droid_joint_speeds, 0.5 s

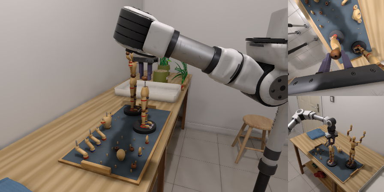R joints -22 109 85 102 69 91 -156, 655 -254 286, -2 0 -100, 97 -26 -1, 32. Torso joints 669. Base. Camera 395 523 486, 30 -89 -34, -94 -33 1

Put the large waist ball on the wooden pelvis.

[0.00, -0.02, 0.04, 0.03, 0.03, -0.04, -0.01, 1.00, 0.000, 0.000, 0.000, 0.000]
